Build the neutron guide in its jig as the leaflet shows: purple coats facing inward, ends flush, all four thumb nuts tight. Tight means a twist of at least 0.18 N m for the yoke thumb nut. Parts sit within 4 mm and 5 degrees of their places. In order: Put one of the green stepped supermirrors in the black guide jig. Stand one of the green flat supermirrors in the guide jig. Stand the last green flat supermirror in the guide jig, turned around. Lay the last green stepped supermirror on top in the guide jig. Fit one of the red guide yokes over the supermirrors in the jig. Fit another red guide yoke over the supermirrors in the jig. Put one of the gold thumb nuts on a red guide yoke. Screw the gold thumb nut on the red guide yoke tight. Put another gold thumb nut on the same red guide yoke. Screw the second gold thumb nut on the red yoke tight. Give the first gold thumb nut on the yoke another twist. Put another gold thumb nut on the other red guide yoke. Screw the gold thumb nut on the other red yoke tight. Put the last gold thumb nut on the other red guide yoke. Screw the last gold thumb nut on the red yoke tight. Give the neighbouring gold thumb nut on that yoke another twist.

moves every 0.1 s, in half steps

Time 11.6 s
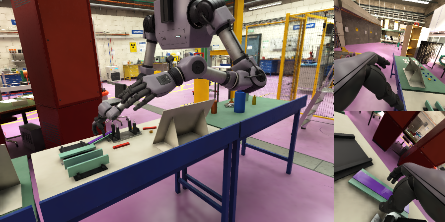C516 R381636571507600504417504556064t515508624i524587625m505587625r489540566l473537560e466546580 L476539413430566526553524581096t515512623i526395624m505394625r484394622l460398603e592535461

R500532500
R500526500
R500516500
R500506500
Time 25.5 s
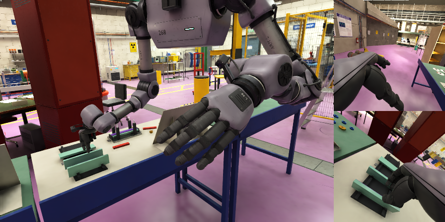C516 R401613471498600500438499579024t515527624i522566625m505566625r489540566l473538560e478547504 L507539331425566507530524592096t515512623i526395624m505394625r484394622l460398603e608535406

R498512496
hold
hold
R498498500500500500500
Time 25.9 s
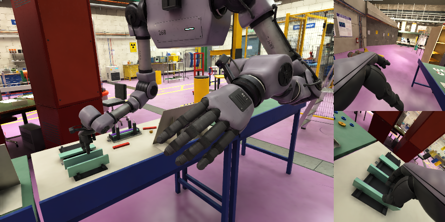C516 R401614470501600500439501579024t515527624i522566625m505566625r489540566l473538560e476547503 L507539331426566507531524592096t515512623i526395624m505394625r484394622l460398603e608535406

hold
R500502500
R500516500
R500532502
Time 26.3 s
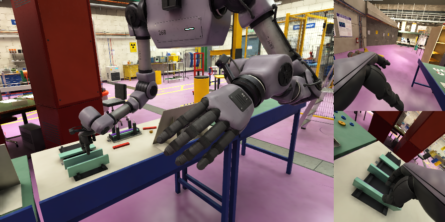C516 R400615470501600500439501579024t515527624i522566625m505566625r489540566l473538560e476547503 L507539331426566507531524592096t515512623i526395624m505394625r484394622l460398603e608535406

R498546502
R498554504
R500550502502502500500
R500540502
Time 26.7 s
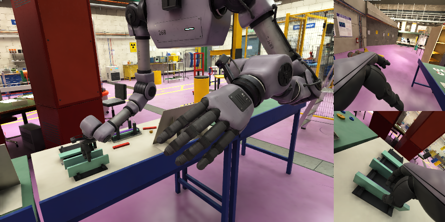C516 R400626471501600501439500580024t515527624i522566625m505566625r489540566l473538560e474548500 L507539331426566507531524592096t515512623i526395624m505394625r484394622l460398603e608535406

R500532500500500500500
R500528502
R500516500
hold
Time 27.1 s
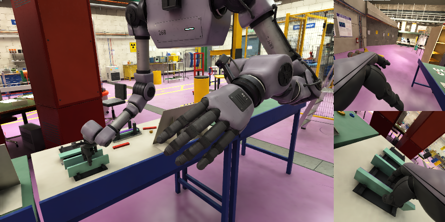C516 R400630471501600500439500579024t515527624i522566625m505566625r489540566l473538560e473548498 L507539331426566507531524592096t515512623i526395624m505394625r484394622l460398603e608535406

hold
Rt500503500i500498500m500498500
Rt500506500i500495500m500495500
Rm500495500
Rt500505500i499495500m500495500
Rt500505500i499495500m500495500
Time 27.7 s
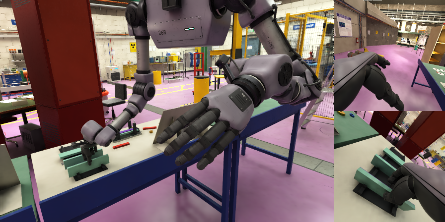C516 R400630471501600500439500579013t515533624i522561625m505561625r489540566l473538560e473548498 L507539331426566507531524592096t515512623i526395624m505394625r484394622l460398603e608535406

Ri499495500m500495500
Rt500500499m500497500
Rt501513495i499493497m500494496r500500499l500500499
Rt503527488i499488494m500489493r500500497l500500497
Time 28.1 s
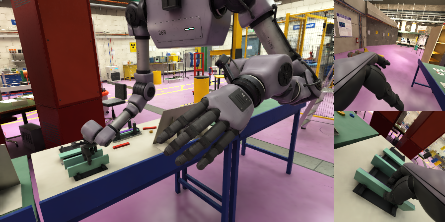C516 R400630471501600500439500579008t515534624i521557626m505558625r489540566l473538560e473548498 L507539331426566507531524592096t515512623i526395624m505394625r484394622l460398603e608535406

Rt505536482i499483492m500485491
Rr500500497l500500498
Rt505533484r500500497l500500498
Rm500484492l500500498
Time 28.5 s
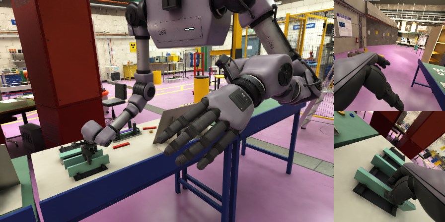C516 R400630471501600500439500579006t515537623i521558625m505558625r489540562l473538556e473548498 L507539331426566507531524592096t515512623i526395624m505394625r484394622l460398603e608535406

Rr500500497l500500498
hold
R500496500r500501497l500501498
R500482500
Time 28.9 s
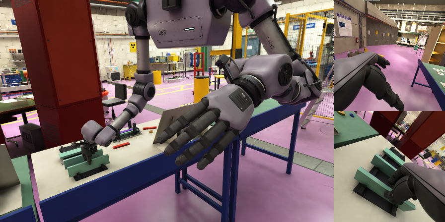C516 R400630471501600500439500579006t515537623i521558625m505558625r488540558l473538554e473548498 L507539331426566507531524592096t515512623i526395624m505394625r484394622l460398603e608535406

R500462500
R498440500r500501499l500501498
R498426498
R498432500
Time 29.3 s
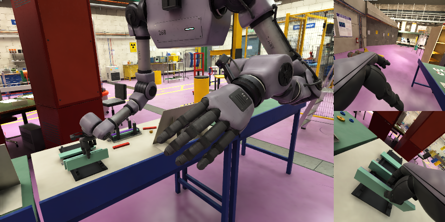C516 R400619471501600500439500579006t515537623i521558625m505558625r488542557l472539552e475547502 L507539331426566507531524592096t515512623i526395624m505394625r484394622l460398603e608535406

R498452500i499482492r500501499l500501499
R500474500
R500490500
hold
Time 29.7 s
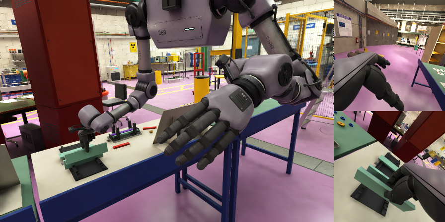C516 R400613471501600500439500579006t515537623i521558625m505558625r488543556l472540551e476547503 L507539331426566507531524592096t515512623i526395624m505394625r484394622l460398603e608535406

hold
B500499496
B499495486
B499490472
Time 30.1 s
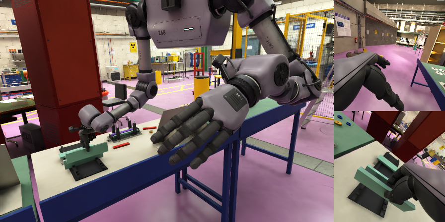C516 R400613474501600500441500581006t515537623i521558625m505558625r488543556l472540551e476547505 L504539332426566509533524591096t515512623i526395624m505394625r484394622l460398603e607535405

B499485456
B499480443
B499477433
B498475427
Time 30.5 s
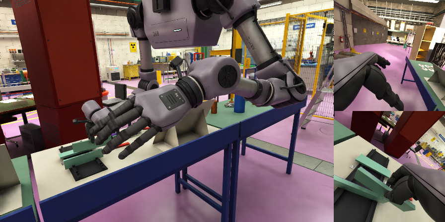C516 R397613501501600500455500589006t515537623i521558625m505558625r488543556l472540551e477547517 L476539344428566521548524585096t515512623i526395624m505394625r484394622l460398603e591535399

B498475424
B498475425
B498476428
B498477434
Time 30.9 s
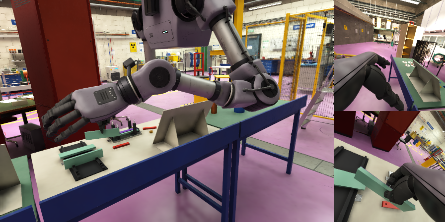C516 R401613535501600500475501597006t515537623i521558625m505558625r488543556l472540551e483547533 L445539364434566536564524573096t515512623i526395624m505394625r484394622l460398603e569535394

B499481446
B499486459
B499491472
hold
